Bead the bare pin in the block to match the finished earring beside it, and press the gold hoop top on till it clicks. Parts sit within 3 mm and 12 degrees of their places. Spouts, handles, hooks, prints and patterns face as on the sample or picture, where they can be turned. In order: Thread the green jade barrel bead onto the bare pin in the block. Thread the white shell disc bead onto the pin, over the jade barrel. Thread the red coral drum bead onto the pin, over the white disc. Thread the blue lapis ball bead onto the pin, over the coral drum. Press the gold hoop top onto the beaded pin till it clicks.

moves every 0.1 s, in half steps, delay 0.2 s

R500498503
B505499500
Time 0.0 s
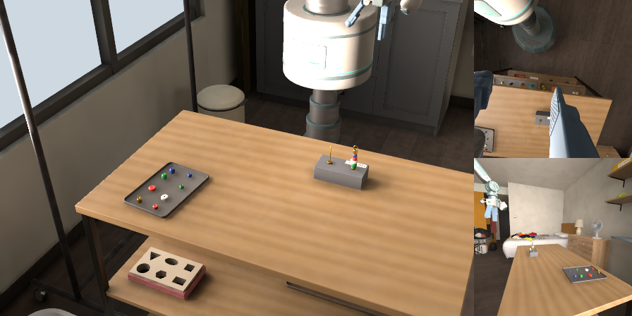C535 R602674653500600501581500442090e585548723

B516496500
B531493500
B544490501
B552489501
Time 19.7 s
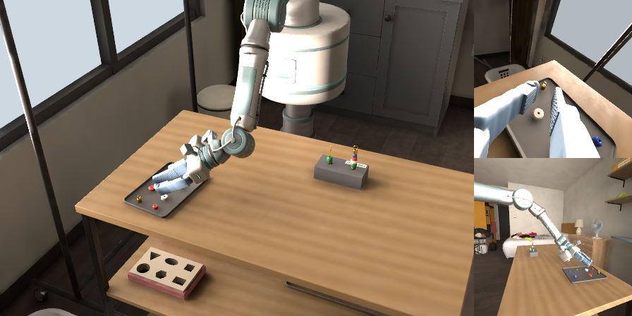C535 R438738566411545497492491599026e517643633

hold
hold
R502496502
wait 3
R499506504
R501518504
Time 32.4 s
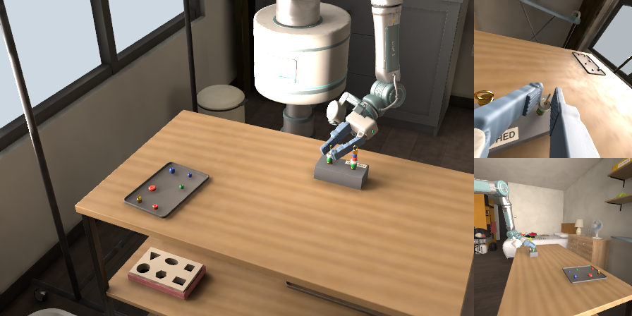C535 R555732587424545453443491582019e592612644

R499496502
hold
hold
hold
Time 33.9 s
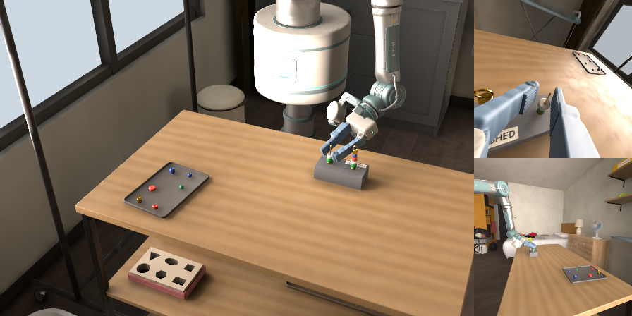C535 R555730587425546453443491582026e591610644

R444458486500498500500
R416490476500496500500
R402508472499496502500
R402510473499496502500
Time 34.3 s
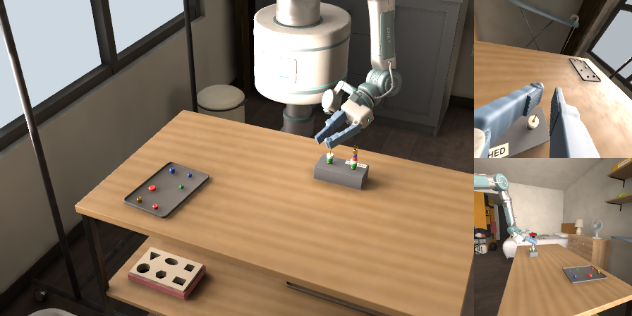C535 R546722585425545452442491581018e582602643

R403510476499496502500
R403508475499496502500
R403510474499496502500
R403510473499496501500
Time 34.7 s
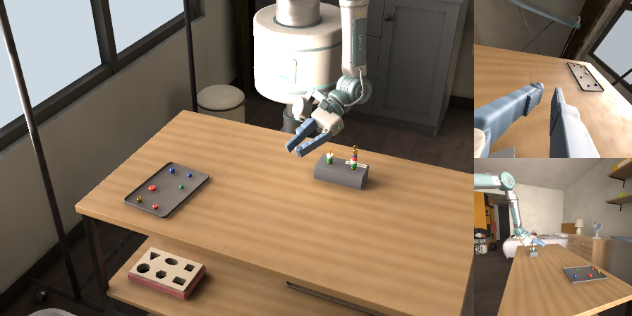C535 R525724579426545450440491580018e565605638

R402510474499494501500
R403508473
R403510475500496500500
R405510473499494501500
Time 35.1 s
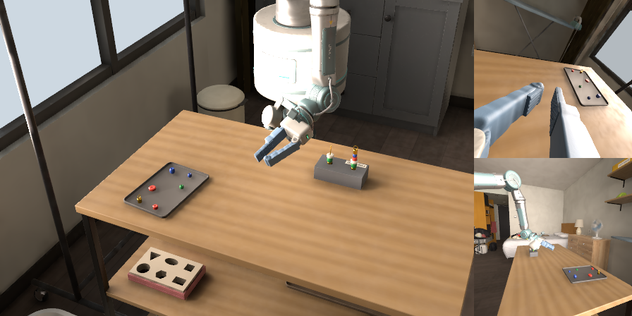C535 R503727572427544447438490577018e548609635

R403508473
R404510475500496503500
R404508474500494503500
R403510475
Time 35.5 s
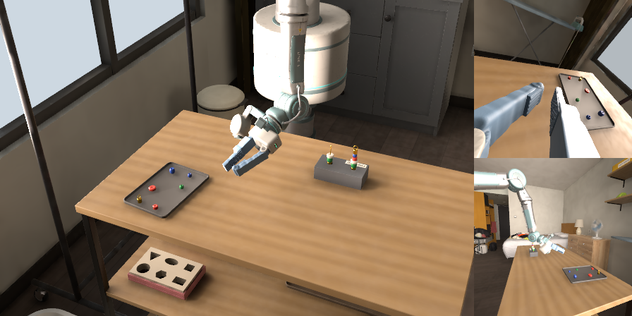C535 R482730565429543445435490576018e532614634

R403508473500496500500
R405510474500494500500
R405508473499494501500
R405510475499496501500
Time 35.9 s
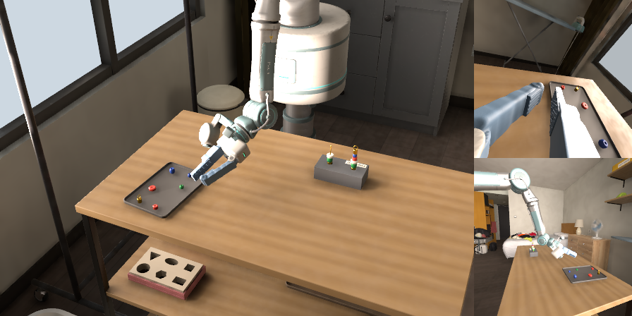C535 R460733559430543443433489573018e517621636

R412512476498496501500
R424514479
R447512487
R471508493
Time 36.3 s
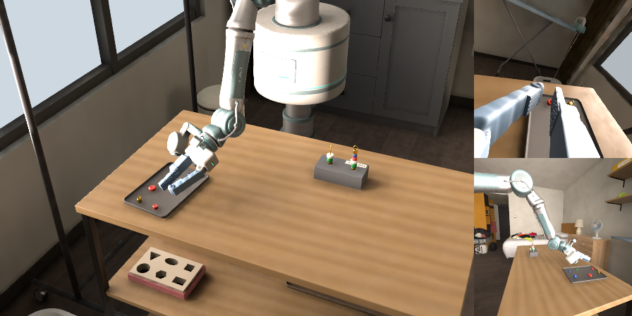C535 R438737553431542440431489571018e505630639

R489502496
hold
R501496502
hold
